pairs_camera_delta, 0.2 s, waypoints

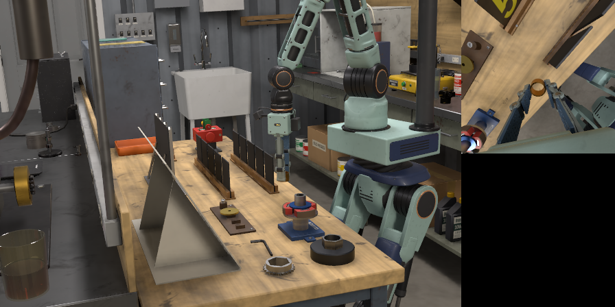R 156 55 1781, 4 97 24, 35 -24 90, 35. Base. Camera 1419, -5 -97 -24

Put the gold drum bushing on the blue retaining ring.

position x=+1 y=-17 z=-47 rotation rx=+0.0 ry=-12.5 rz=-3.5 grip=-10 | base forward=+0 left=+0 turn_left=+0.0
